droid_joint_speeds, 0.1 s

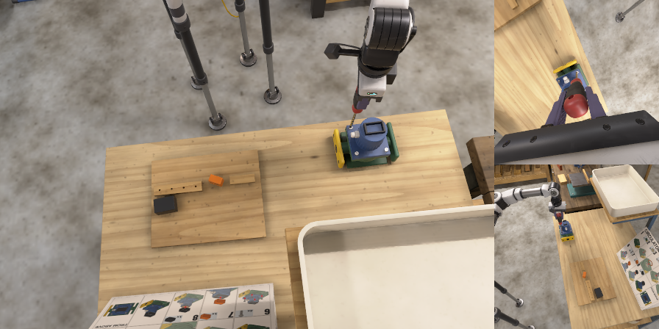R joints -57 100 81 91 80 98 88, 772 100 236, 1 0 -100, -84 55 -1, 33. Torso joints 671. Base. Camera 1072 -254 995, -34 6 -94, 43 90 -9

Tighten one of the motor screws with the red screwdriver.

[0.00, 0.13, 0.12, -0.04, -0.12, -0.08, -2.15, 0.79, 0.000, 0.000, 0.000, 0.00]
